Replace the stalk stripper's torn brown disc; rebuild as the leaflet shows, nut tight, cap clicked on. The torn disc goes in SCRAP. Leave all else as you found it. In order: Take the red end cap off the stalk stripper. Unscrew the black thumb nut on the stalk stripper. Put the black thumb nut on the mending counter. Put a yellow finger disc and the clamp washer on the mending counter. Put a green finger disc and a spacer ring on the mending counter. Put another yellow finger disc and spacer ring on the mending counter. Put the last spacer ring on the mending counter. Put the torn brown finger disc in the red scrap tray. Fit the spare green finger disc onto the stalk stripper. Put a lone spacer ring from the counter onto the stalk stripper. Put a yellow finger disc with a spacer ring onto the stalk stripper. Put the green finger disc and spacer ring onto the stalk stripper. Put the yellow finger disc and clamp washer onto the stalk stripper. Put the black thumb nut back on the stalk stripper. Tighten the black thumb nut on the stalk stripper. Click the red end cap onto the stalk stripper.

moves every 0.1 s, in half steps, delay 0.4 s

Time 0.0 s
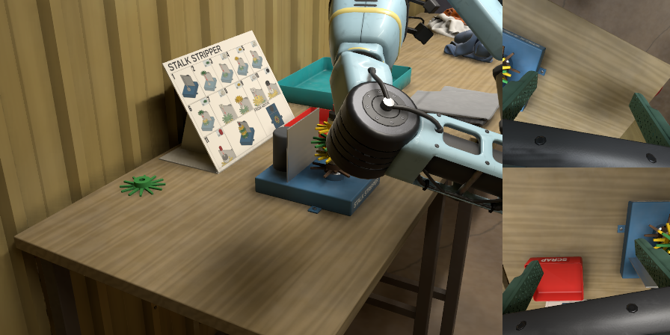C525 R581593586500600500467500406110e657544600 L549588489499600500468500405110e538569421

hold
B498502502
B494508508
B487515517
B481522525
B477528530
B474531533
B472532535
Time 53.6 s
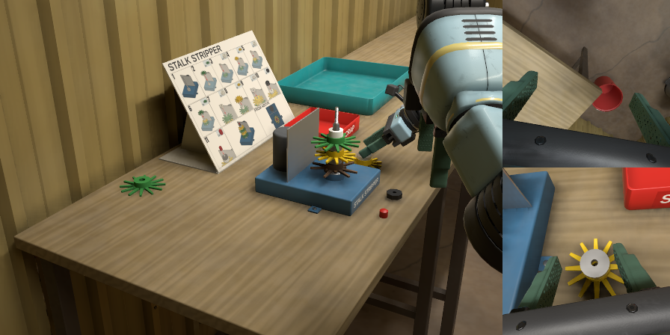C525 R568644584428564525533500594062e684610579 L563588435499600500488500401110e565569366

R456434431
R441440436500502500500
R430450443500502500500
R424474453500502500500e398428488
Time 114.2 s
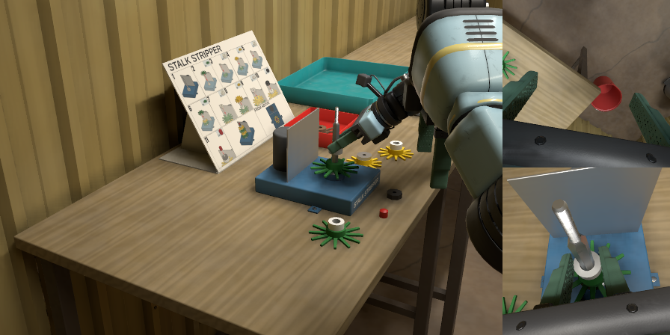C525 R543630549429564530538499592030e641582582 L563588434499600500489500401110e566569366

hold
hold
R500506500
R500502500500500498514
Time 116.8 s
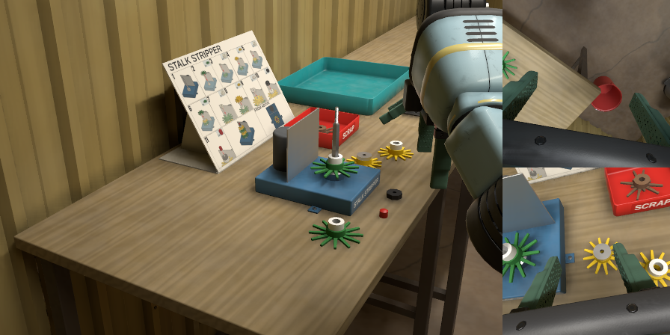C525 R580622578433564537548500588062e685618577 L563588434499600500489500401110e566569365

R515554542
R507538519500502500500
R501518504
R500504500
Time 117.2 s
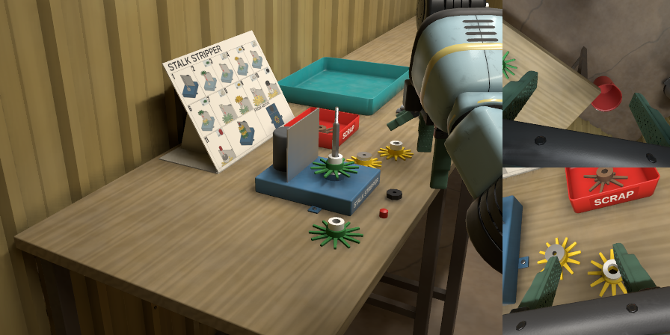C525 R589634596434564540552500586062e697627568 L563588434499600500489500401110e566569365

hold
hold
R500516500
R500530498
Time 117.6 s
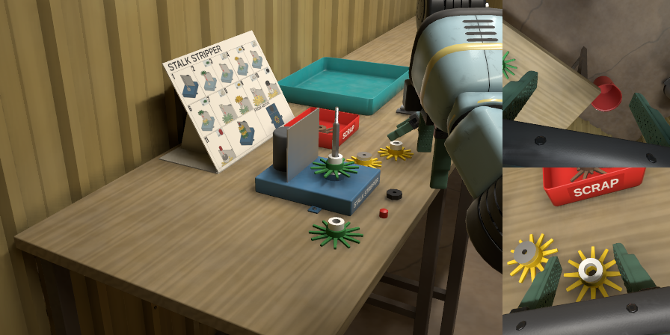C525 R591643602435564541553500585062e699629565 L562588434499600500489500401110e566569366

R500538498
R500536500
R500532500
R502526500
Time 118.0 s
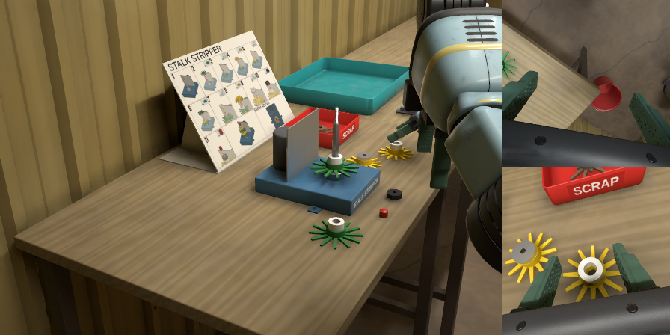C525 R591645602435564541553500585062e700629565 L562588434499600500489500401110e566569366

R502514500
R500506500
hold
R500500500500500500460
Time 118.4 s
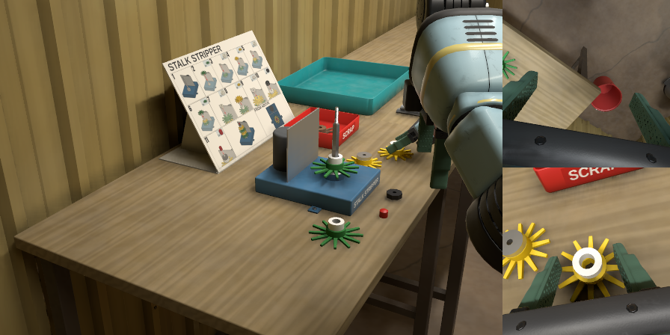C525 R591652602435564541553500585062e701631563 L563588434499600500489500401110e566569366

R500498500500500500460
R500500500500500500460
R500500500500500500460
R500500500500500500490
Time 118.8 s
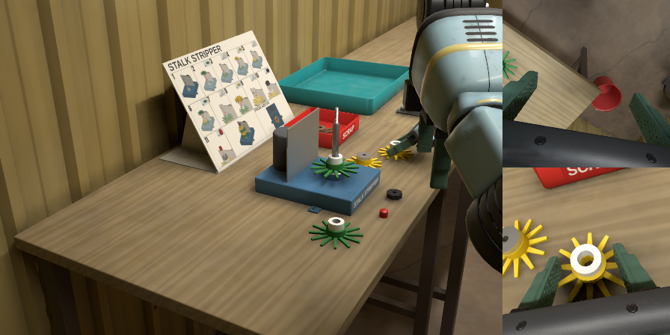C525 R591653602435564541553500585062e701632563 L562588434499600500489500401110e566569366

R500500500500500500490
R500500500500500500490
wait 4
R500488500
R498472499
R488452486
R475440473500498500500
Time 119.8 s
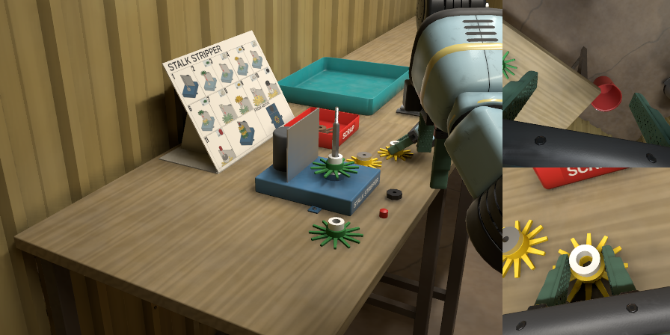C525 R591653602435564541553500585038e701632563 L563588434499600500489500401110e566569366

R464432462500496500500
R458430455500496500500
R455430451500494500500
R452430450500494500500
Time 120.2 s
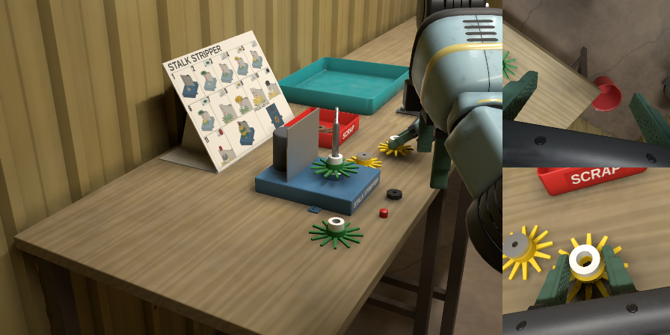C525 R590648601435564541553500585038e700630565 L563588434499600500489500401110e566569366

R452434448500494500500
R452434448500494500500
R452434446500494500500
R452436446500494500500
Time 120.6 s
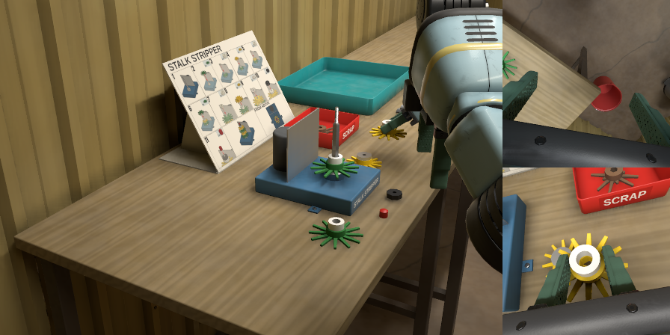C525 R581633591434564539550500586038e691623573 L562588434499600500489500401110e566569366

R449440445500494500500
R447442445500494500500
R447442443500494500500
R446444441500494500500
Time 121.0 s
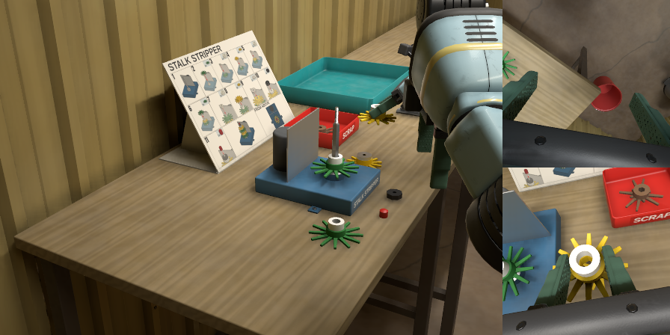C525 R571619580432564536546500589038e678611581 L562588434499600500489500401110e566569366

R446450439500494500500
R443458438500494500500
R443474438
R449490443500496502500
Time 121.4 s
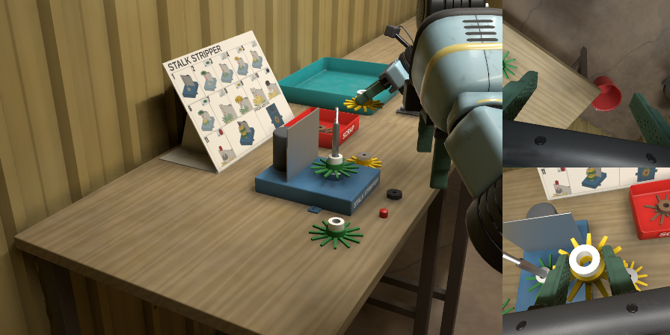C525 R560606568431564533543499590038e663594584 L562588434499600500489500401110e566569366

R466508461
R483520482
R495516495498498500500
R500506498
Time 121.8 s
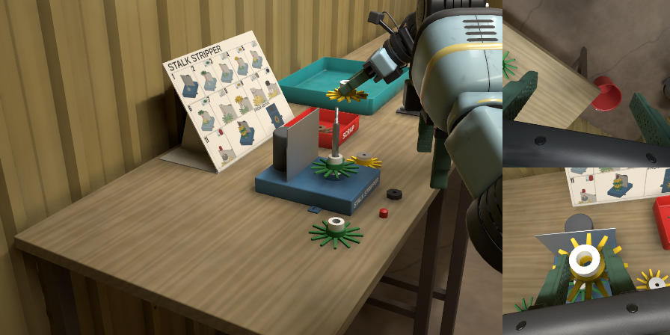C525 R548597554430565530539499592038e648576582 L563588434499600500489500401110e566569366

hold
hold
R502510500
R502520500
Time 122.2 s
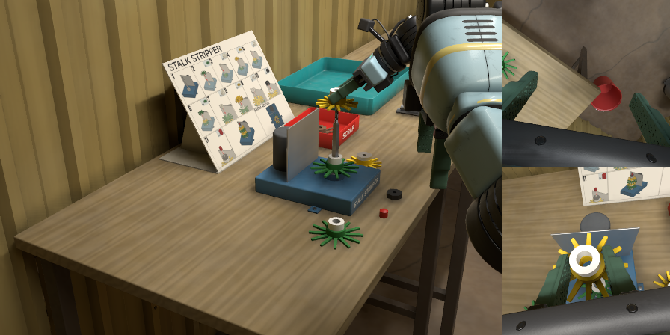C525 R543600549429564529538500593038e643572580 L562588434499600500489500401110e566569366

R502534500
R502544500e500524506
R500544500e497524505
R500538500e499512502
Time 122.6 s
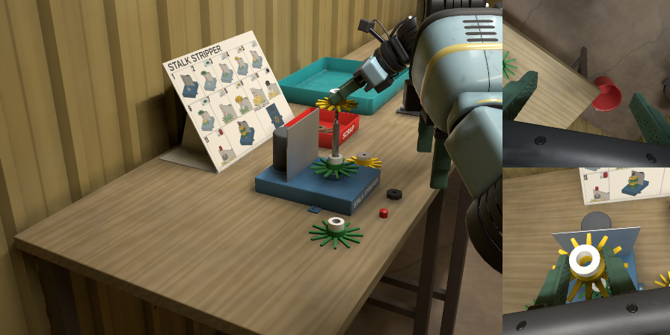C525 R543601549429564529538500593038e643572580 L562588434499600500489500401110e566569366

R500530500e500506502
R502530500e500508502
R501534498e499512502
R501536498
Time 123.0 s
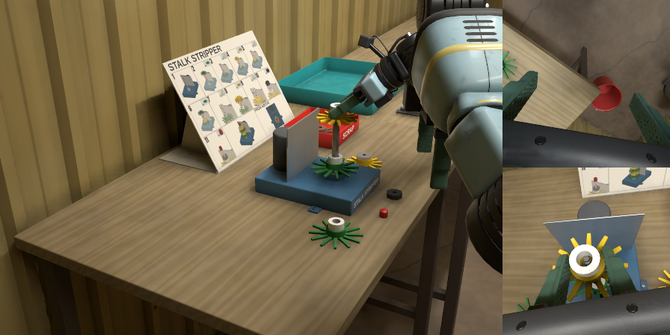C525 R544609549429564529538500593038e643576581 L562588434499600500489500401110e566569366

R501548498
R503558497
R503556497
R503546497
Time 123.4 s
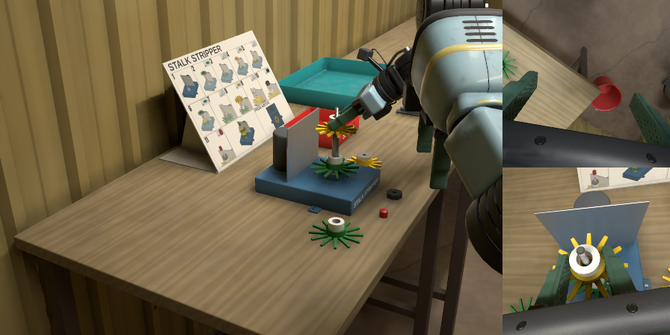C525 R543616549429564529538500593038e643578581 L562589434500600500489500401110e566569366

R503532497
R503520497
R503510497
hold
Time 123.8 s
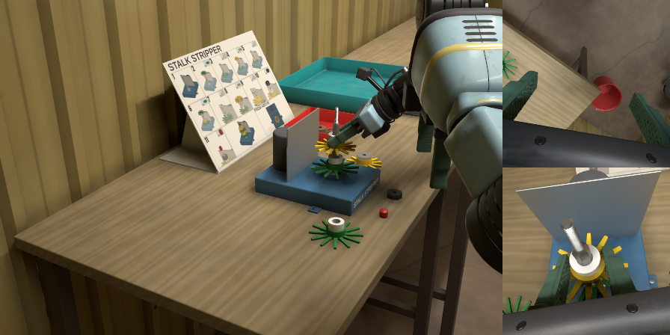C525 R543626549429564529538500593038e642581581 L562588434499600500489500401110e566569366

hold
R503504497
R503502497499500496514
R503500497500500498511
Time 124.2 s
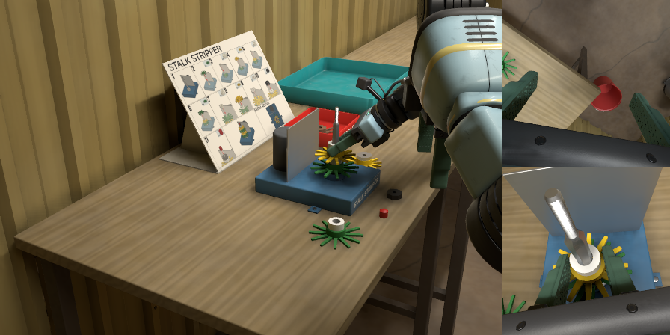C525 R543630549428563529538500593038e641581581 L563588434499600500489500401110e566569366

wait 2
R499498502498500500513
R499486502
R500468500
R504444493500496500500
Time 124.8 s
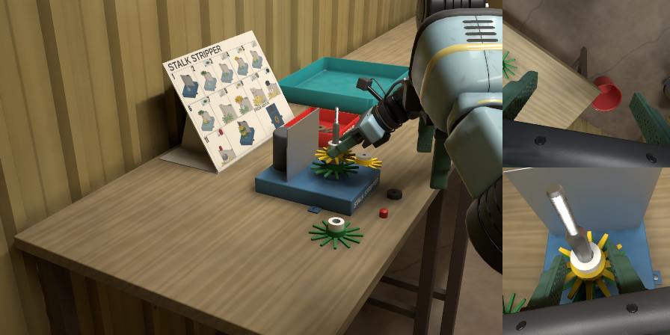C525 R544630548429564529538500593049e641581581 L563588434499600500489500401110e566569366

R512428481500492498500
R525432452500488498500
R533450424502486500500e493482496
R523486403502482500500
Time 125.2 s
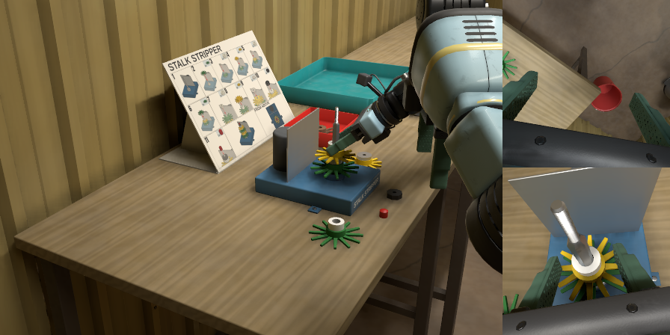C525 R544627549429564529538501593062e642581582 L562588434499600500489500401110e566569366

R509520397500480500500
R493546399500480500500
R481562406500480500500
R470572415500480500500e413498464
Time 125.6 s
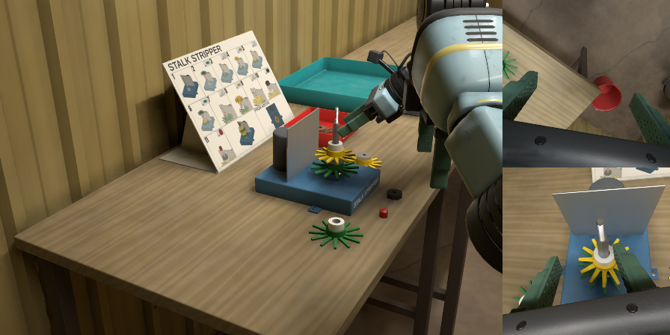C525 R549614539427564523530500595062e643577581 L563588434499600500489500401110e566569366

R465576424498480500500e417514465
R462576437498482500500e425522465
R463572450500486500500e434526467
R473556466500490500500
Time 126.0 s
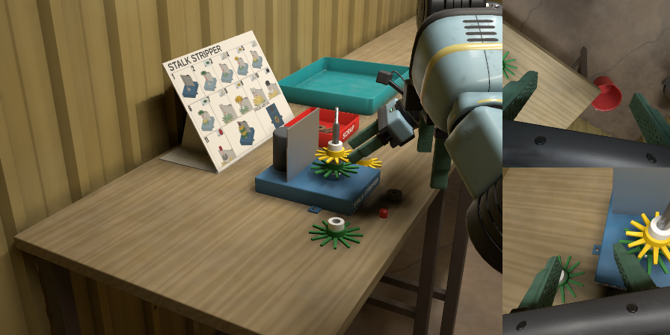C525 R548622518424564513516499599062e629570575 L563588434499600500489500401110e566569366

R484536483500494500500
R493518496
hold
hold
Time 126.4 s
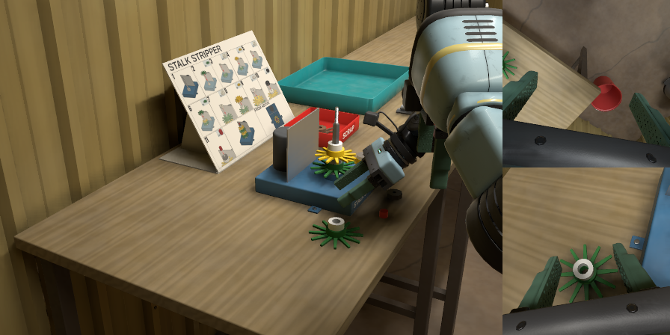C525 R540638503424564503504500600062e612574567 L562589434499600500489500401110e566569366

hold
R500514500
R500528500
R500536500
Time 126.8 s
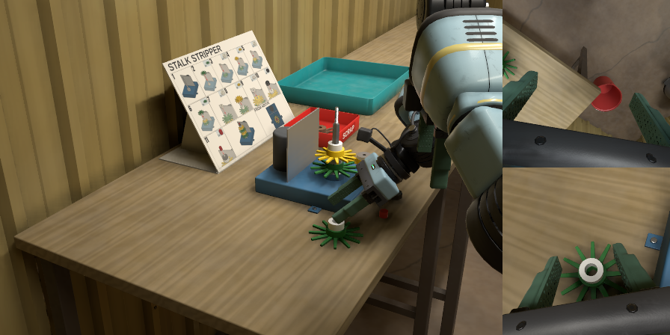C525 R538643501424564501501500600062e609577565 L563588434499600500489500401110e566569366

R500536500
R502532500
R502528500
R500516500
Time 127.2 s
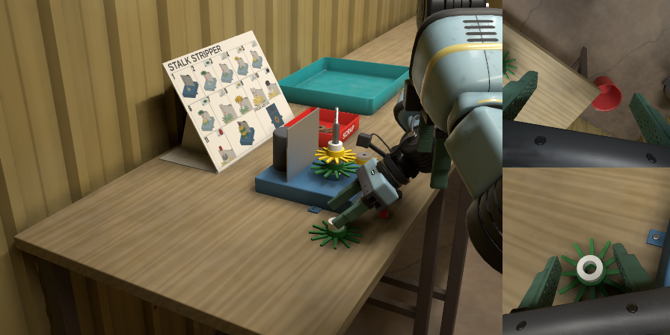C525 R538647501424565501501500600062e608578565 L563588434499600500489500401110e566569366

hold
hold
R500500500500500500460
R500500500500500500460
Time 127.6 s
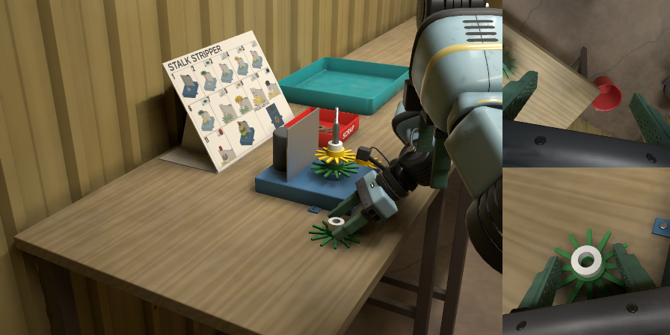C525 R538653501424565501501500600062e606582564 L563588434499600500489500401110e566569366

R500500500500500500460
R500500500500500500461
hold
hold
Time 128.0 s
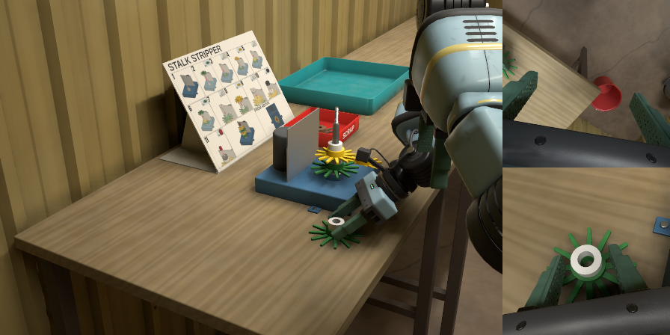C525 R538653501424564501501500600045e606582564 L563588434499600500489500401110e566569366

R500486500e508500508
R500466502e512486505
R501440512500504500500e524466513
R501420520500508500500e530456511
R504412532500512500500e542454518
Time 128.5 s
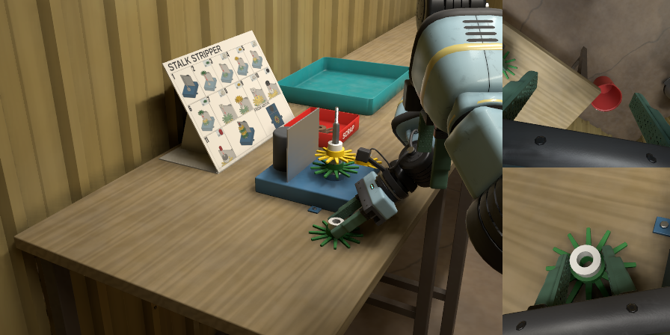C525 R538653501424564501501500600038e606582564 L562588434499600500489500401110e566569366

R503406538500514500500e546454517
R505406544500516500500e548462517
R504408550500516500500
R505414554500516500500
